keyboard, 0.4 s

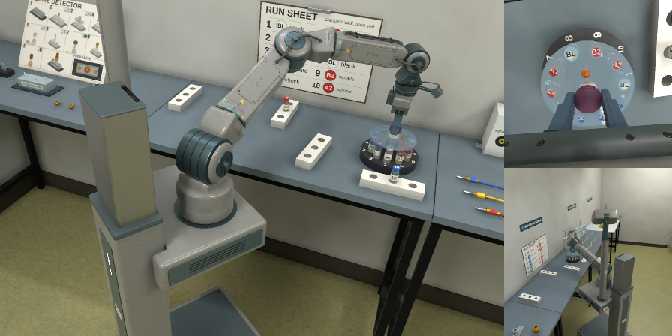R 475 684 1218, 0 100 0, -40 0 -92, 35. Base. Camera 1651, 3 57 82, 100 -5 0

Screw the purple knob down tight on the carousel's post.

> r1 s1 e46 x34
